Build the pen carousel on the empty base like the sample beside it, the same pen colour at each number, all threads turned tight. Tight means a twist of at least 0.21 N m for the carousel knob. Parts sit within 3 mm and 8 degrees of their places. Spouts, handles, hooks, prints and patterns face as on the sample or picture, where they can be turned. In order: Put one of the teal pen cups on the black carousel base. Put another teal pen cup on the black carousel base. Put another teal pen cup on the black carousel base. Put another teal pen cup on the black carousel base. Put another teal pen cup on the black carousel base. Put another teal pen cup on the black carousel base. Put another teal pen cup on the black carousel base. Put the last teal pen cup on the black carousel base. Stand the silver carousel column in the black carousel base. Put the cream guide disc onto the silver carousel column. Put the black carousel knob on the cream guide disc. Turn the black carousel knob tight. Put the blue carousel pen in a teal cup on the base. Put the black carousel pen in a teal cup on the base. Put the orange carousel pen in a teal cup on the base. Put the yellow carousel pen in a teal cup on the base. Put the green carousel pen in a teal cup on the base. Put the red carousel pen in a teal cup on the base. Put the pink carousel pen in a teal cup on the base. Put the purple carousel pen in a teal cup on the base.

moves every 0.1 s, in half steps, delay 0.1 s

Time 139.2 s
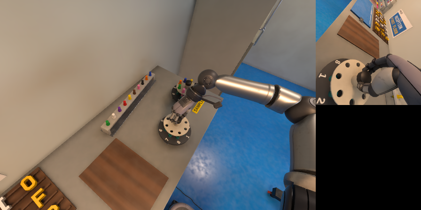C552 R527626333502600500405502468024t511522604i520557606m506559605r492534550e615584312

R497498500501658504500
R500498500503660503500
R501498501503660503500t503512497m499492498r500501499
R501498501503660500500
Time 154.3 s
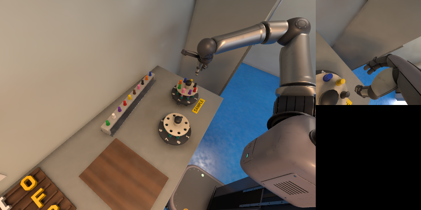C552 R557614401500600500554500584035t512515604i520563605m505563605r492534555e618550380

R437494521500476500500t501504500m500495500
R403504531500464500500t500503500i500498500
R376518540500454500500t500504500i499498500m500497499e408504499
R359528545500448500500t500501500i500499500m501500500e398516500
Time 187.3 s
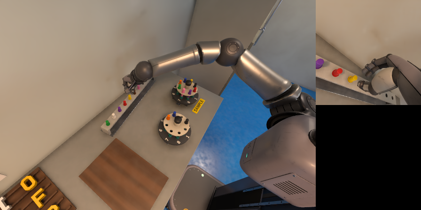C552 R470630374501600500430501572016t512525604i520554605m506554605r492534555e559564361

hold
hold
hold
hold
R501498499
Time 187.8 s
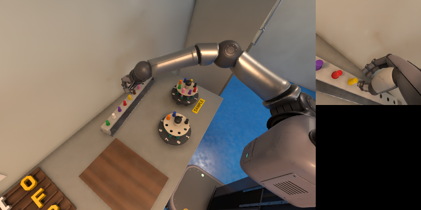C552 R470630374500600499429501571016t512525604i520554605m506554605r492534555e559565361

R501506499t500495500i500504500m500505500
R501518499
R503530497
R502540496
R502540496
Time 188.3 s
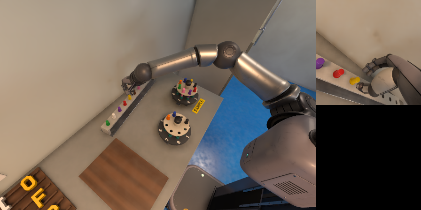C552 R470634374500600499429501571025t512521604i520558605m506559605r492534555e559566361

R500534497
R501524499
hold
R501504499
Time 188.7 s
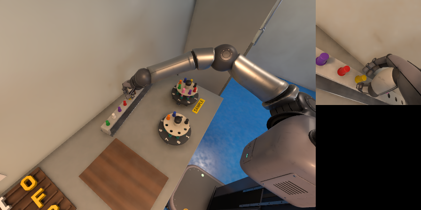C552 R470639374500600499429501571025t512520604i520558605m506559605r492534555e558568361

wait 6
R502496496
hold
hold
R501498499
hold
hold
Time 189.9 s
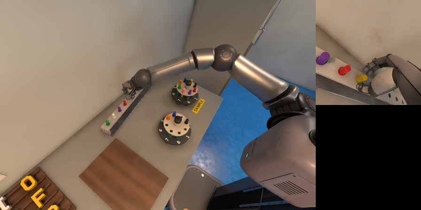C552 R470639374500600499429501571025t512520604i520558605m506559605r492534555e558568361

R501500499t501505500i500494500m500494500
R500502497
Rt500505500i500494500m500494500
Rt500504500i500494500m500494500
Rt500503500i500494500m500494500
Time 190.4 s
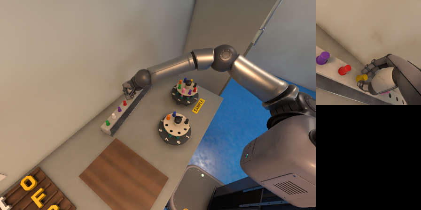C552 R470639374500600499429501571013t513526604i520551606m506552606r492534555e558569361

Rt500504500i500494499m500494499
Rt500504500i500493499m500494499
R501496499t500502499i499498499m499498499
R501480499t501507498i499498499m499497499r500500499
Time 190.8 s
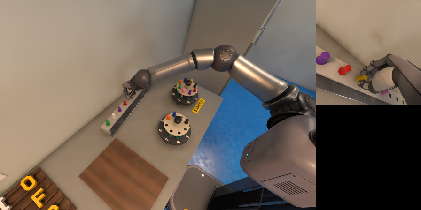C552 R470639374500600499429501571007t513527605i521546606m506547606r492534555e558569361

R501458499t501510497i499497499m499497498r500500497
R503426497501502501500t501509497
R509402495500506500500t501509497i499495498m500496498e518454502
R527392485500514500500m500495498r500500498e530436502
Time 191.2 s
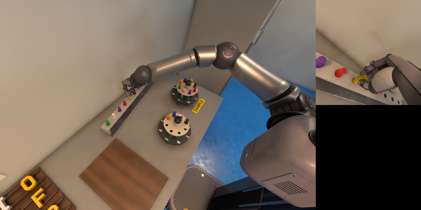C552 R470629374500600499430500572005t513529604i520546605m505547605r492534552e559564361

R550396475500522500500t500508498r500500498e539426504
R578410460500530500500e554414505
R599426448501532499500r500500498e564410503
R616444440501534499500e569414501
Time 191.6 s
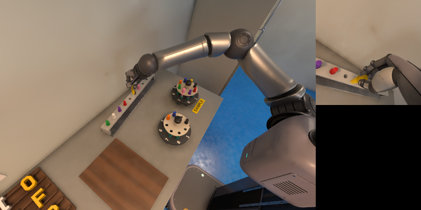C552 R479617369500600499440500580006t512528604i520546605m505547605r492534550e566552361

R627458436501536499500e569422498
R631468435500536500500r500501498e569430495
R632474433500536500500e567436492
R634478435499536499500e564442489
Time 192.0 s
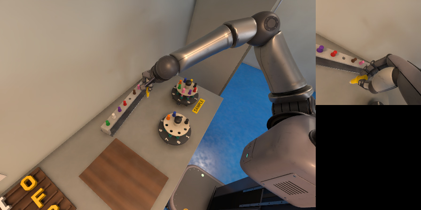C552 R498611360499600500456500590006t512528604i520546605m505547605r492535548e577540361

R632482433500536497500e561448486
R632488433500536497500m500496498r500501499e556454483
R631498435500536497500e549462482
R622516440499534499500e536470483
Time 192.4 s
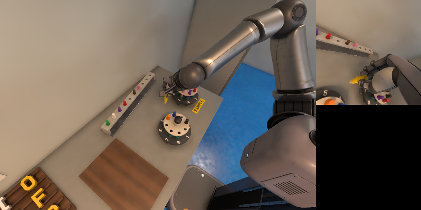C552 R521609349499600500475500597006t512528604i520546605m505547605r492536547e586533359

R606534447499532499500e517480484
R578550460499528499500e492492486
R547554475500522497500e478502488
R523542487e476506492
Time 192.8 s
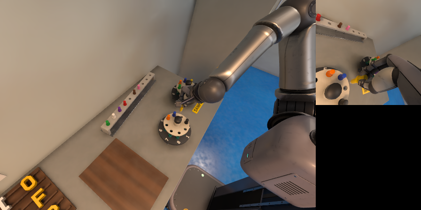C552 R533615343500600500489500599006t512528604i520546605m505547605r492536547e587530356

hold
R503510497500502500500
hold
hold
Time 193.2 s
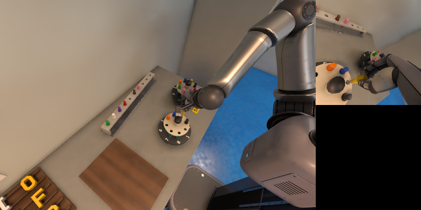C552 R533618343500600500491500600006t512528604i520546605m505547605r492536547e585531356

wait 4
R499500499
hold
hold
R499506499
R500514500501502499500
R500526500
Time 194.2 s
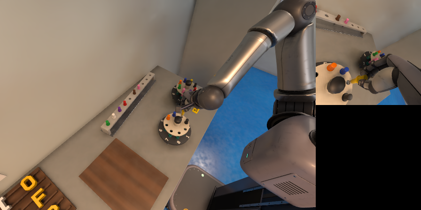C552 R533619343500600500491500600006t512528604i520546605m505547605r492536547e585531356

R500536500
R499548499
R499552499e463522502
R499550499
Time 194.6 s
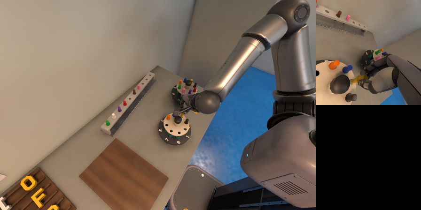C552 R533625343501600500492500600006t512528604i520546605m505547605r492536547e580533355

R500542500
R501528499
hold
hold
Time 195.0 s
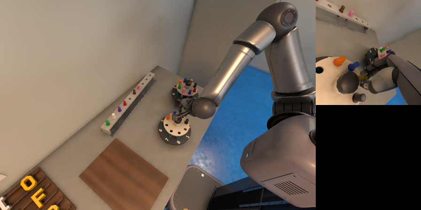C552 R533631343501600500492500600006t512528604i520546605m505547605r492536547e577536355

hold
hold
Rt501509497r500501500
R499500499t501507498i499497499m500497499
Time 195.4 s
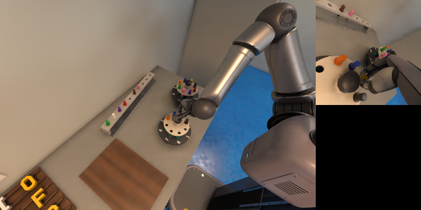C552 R533631343501600500492500600005t513528604i520546605m505547605r492536547e576536355

Rt500502500i500499500m500499500r499500500
R499502499t500499500i500501500m500501500r500499500
Rt500498500i500502500m500502500
R500498500500498500500t500497500i500503500m500503500
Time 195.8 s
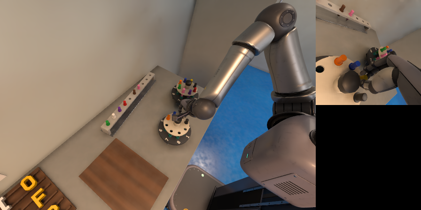C552 R533631343501600500492500600009t512526604i521548605m505549606r492535547e576536355

R499480499500496500500t500496500i500504500m500504500
R496456498500492500500t500497500i500504500m500504500
R483428497500482500500t501500500i500504500m500504500r500499504
R465412495500468500500t500501500r500498505e552476509
R434418491500458500500t500501500r500498505e532488508
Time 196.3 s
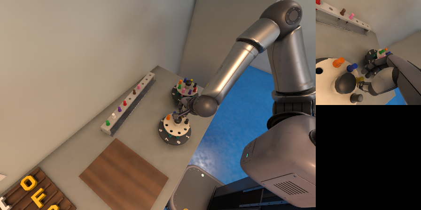C552 R532624343501600500486500599017t513524605i521553605m505554606r492535549e582532355

R403436487500452500500i499501500r500500505e501504504
R377464486500448500500e468518498
R363488486500446500500e446530495
R359508484500446500500r500500501e434540494
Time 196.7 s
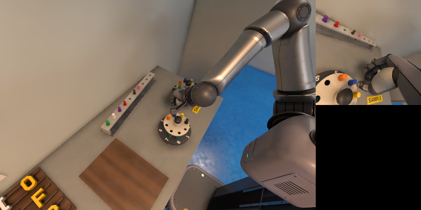C552 R518615341501600500462500593017t512524605i520554605m505554606r492534555e580534356

R359520484499446501500e428550493
R358526483499446501500e427556492
R359528484500444503500e428562491
R358530483500444503500e428570488
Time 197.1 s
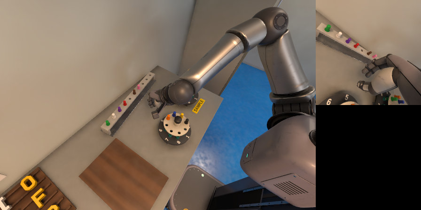C552 R496617339501600499438501578017t512524605i520554605m505554606r492534555e569542355

R359530484500444503500e428578485
R359532484500446503500e427586481
R359532484500446503500
R359534484500446503500
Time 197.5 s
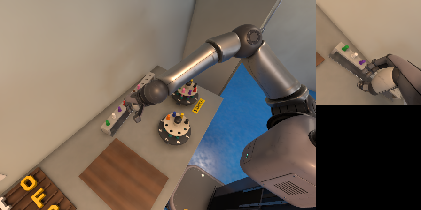C552 R471623337501600500416501554017t512524605i520554605m505554606r492534555e558554352

R365536484500448503500
R389538487500454503500
R417538490500464503500
R452528493
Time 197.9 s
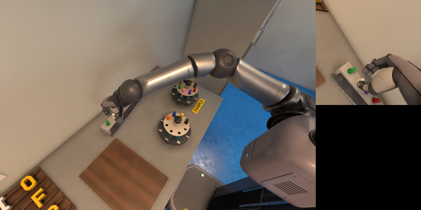C552 R453628335501600500405501531017t512524605i520554605m505554606r492534555e548570344

R476516495500488503500
hold
hold
hold
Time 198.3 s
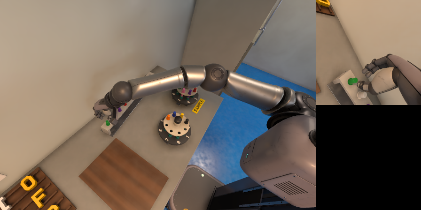C552 R450630335500600500403500526017t512524605i520554605m505554606r492534555e546575342

R500500497500500500500
hold
R501498499
R501500499t500496500i500504500m500504500
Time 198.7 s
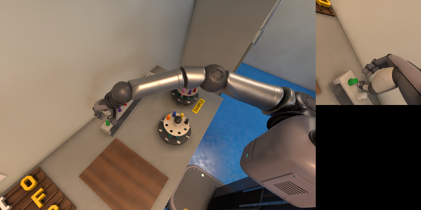C552 R450630335500600500403500526017t512524605i520554605m505555606r492534555e546575341

R503510500
R504524499i500504500
R504536499
R503542497
R501538499
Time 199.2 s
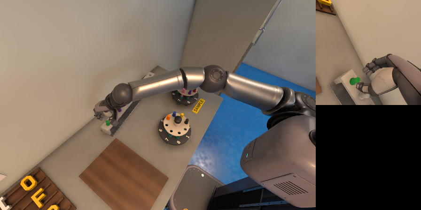C552 R450634335500600500403500526025t512521605i520558605m505558606r492534555e546577341

R501530499
R501518499
hold
hold
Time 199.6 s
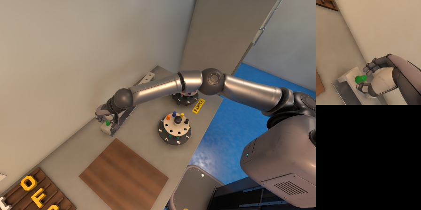C552 R450639335500600500403500526025t512521605i520559605m505558606r492534555e545579341

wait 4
R503498500
hold
hold
hold
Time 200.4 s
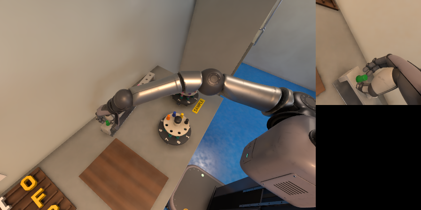C552 R450639335500600500403500526025t512521605i520559605m505558606r492534555e545579341

hold
Rt500505500i500496500m500495500
R501500499t500506500i500495500m500494500
R501502499t500506500i500495500m500494500
Rt500505500i500494500m500494500
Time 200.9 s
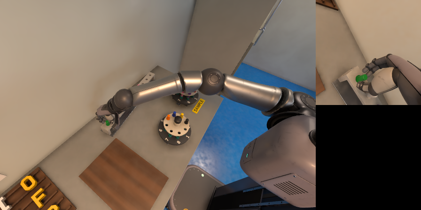C552 R450639335500600500403500526017t512525605i520555605m505554606r492534555e545579341

Rt500505500i500495500m500494500
Rt500505500i500494500m500494500
Rt500501500i500494500
R503494497t500502499i500498499m500497498
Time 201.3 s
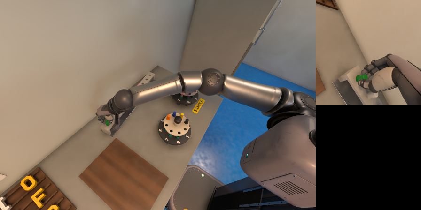C552 R450639335500600500403500526008t512528605i520549606m506548607r492534555e545579341

R503480497t501507497i499498498m500496497r500500499
R503458497t501512496i499497498m499495497r500500497
R503426497500502500500m499496498e508468509
R509404497500504500500t501510497
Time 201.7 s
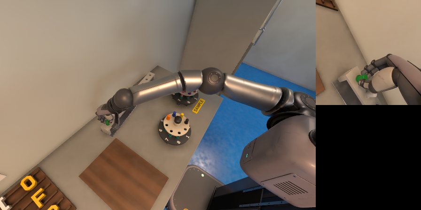C552 R450636335500600500403500526006t513529604i520549605m505547605r492534553e546576342

R527396497500508500500r500500498
R552402497500512500500i499495498r500500498
R586420496500514500500
R616440495500518500500t500508497r500500498
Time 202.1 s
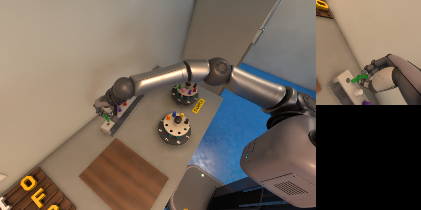C552 R454621334500600500405500530006t513530604i520549605m505547605r492534551e551564347

R636462493499520499500e584396561
R646478492499520499500e589408554
R649488492499520499500t500509498r500501498e588422547
R649494492501520499500e587430537
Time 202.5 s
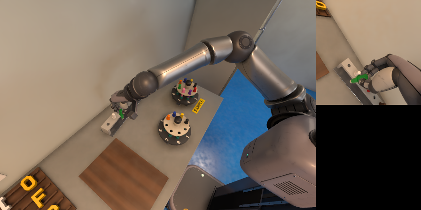C552 R477615333500600499409500541006t513530604i520549605m505547605r492534549e564549356

R649498492501520499500e585438530
R649500492501520499500e584446525
R646504492499520499500r500501499e581454522
R640506492499520499500e576462519
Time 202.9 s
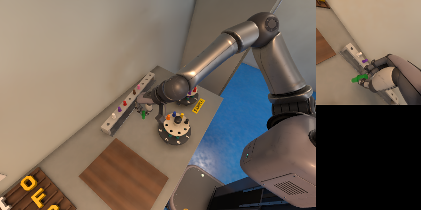C552 R496615333499600500413499549006t513530605i520549605m505547605r492535548e577540360

R616512492499518499500
R588518494500514497500
R554516496
hold
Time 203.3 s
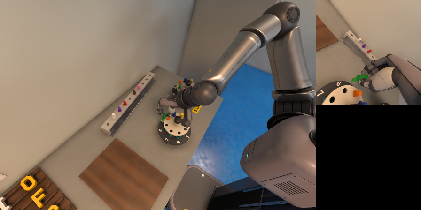C552 R514617332500600500417500557006t513530605i520549605m505547605r492536547e585536362

hold
hold
hold
hold
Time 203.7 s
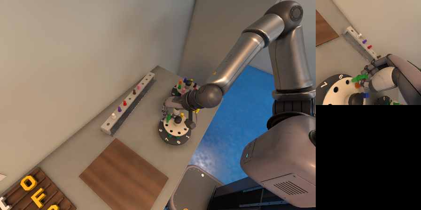C552 R516618332501600500418501557006t513530605i520549605m505547605r492536547e585536362

hold
hold
R499500499
R497500497
hold
Rt499509497m500496499
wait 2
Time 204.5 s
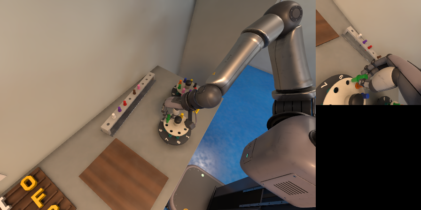C552 R516618331501600500418501557006t512530604i520549605m505548606r492536547e585536362

R501506499499500499500
R501514499496500496500
R501526499
R501536499
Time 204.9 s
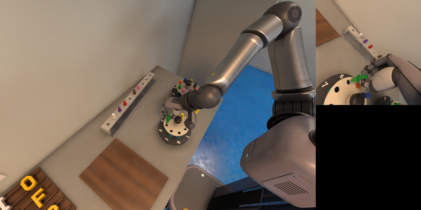C552 R516619331502600498418503557006t512530604i520549605m505548606r492536547e584537362

R501546499
R500552497
R500550497
R500544497e473522503
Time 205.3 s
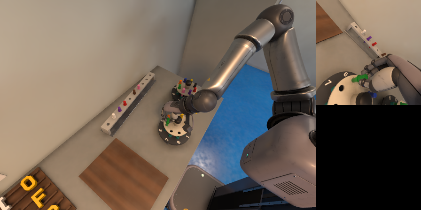C552 R516627331503600498418503557006t512530604i520549605m505548606r492536547e580539362

hold
R501516499
hold
hold
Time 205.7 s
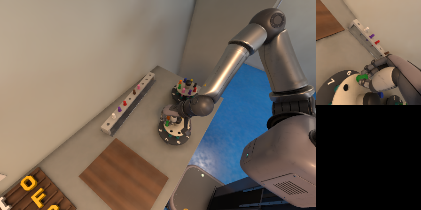C552 R516631331502600498418503557006t512530604i520549605m505548606r492536547e578541362

hold
hold
Rt500504499i500498500m500497499
R499500499t501500500i500499500m500499500
Rt500498500i500501500m500502500
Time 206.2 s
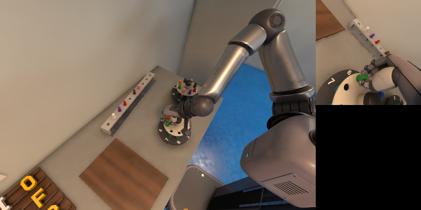C552 R516631331502600498418503557007t512529605i520549605m505548606r492536547e578541363

R499498499t500497500i500503500m500503500
R499482499500498500500t500497500i500504500m500504500
R496462501500496500500t500497500i500504500m500504500
R475450515500488500500i500502500m500504500r500499504
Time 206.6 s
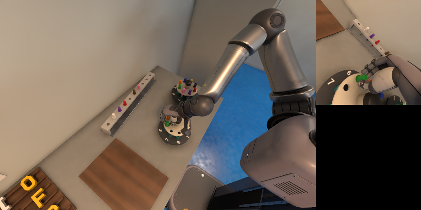C552 R516629332503600498418503557014t512526605i520553605m505552606r492536547e579540363

R451450530501478501500m500502499
R418464550501466501500r500499505e511518526
R392480569500458503500r500499505e493538531
R374496580500452503500r500499504e476556533
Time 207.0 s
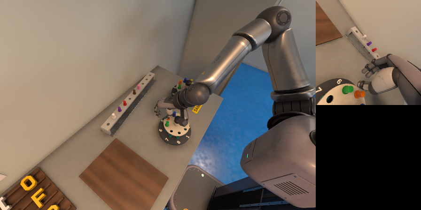C552 R506623337503600498410503544016t512525605i520554605m505554605r492534553e581542365

R369506585500450503500e462566527
R367514586501450504500r500500501e451580524
R366518585501450504500e441596519
R366522585501450504500e435614512
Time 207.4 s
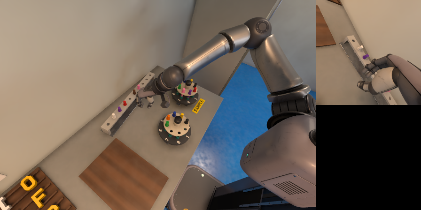C552 R486624350502600498402502520017t512525605i520554605m505554605r492534555e575553369

R371526582503452503500e426626498
R393530570501458504500
R419532551501466504500
R454526530
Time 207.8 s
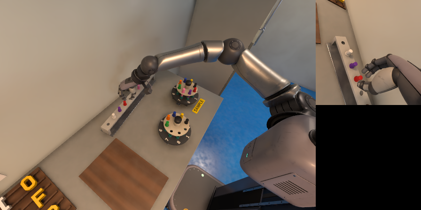C552 R468628362501600499400501496017t512525605i520554605m505554605r492534555e564571368

hold
hold
R499500499
hold
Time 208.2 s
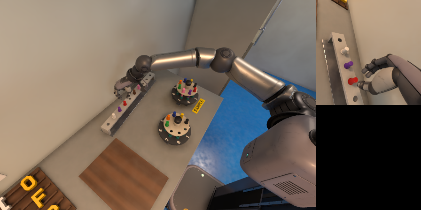C552 R465630364500600500400500492017t512525605i520554605m505554605r492534555e562575367

hold
R500512497t501496500i500504500m500504500
R502524496i500505500
R502538496t500496500i500504500
R500542497
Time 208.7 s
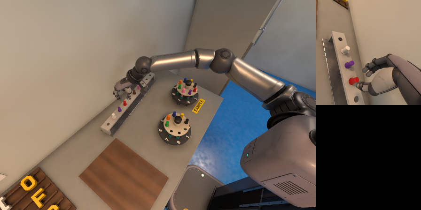C552 R465634364500600500400500492025t513521605i520558605m505558605r492534555e561576367

R501540499
R501532499
hold
hold
